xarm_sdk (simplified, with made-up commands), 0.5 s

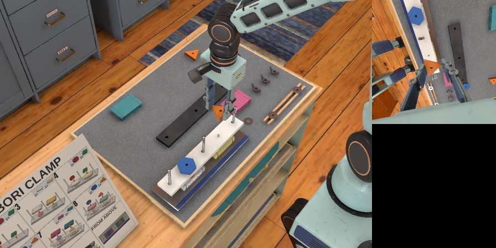R 427 22 178, 1 -1 -100, 100 0 1, 44. Base. Camera -1 648 1064, 40 -47 -79, -75 -66 0
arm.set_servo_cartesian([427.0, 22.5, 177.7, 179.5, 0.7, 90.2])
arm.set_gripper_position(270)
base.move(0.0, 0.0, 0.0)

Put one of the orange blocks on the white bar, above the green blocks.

arm.set_servo_cartesian([415.7, 34.9, 114.4, 179.8, 0.3, 90.5])
arm.set_gripper_position(212)
base.move(0.0, 0.1, 0.0)
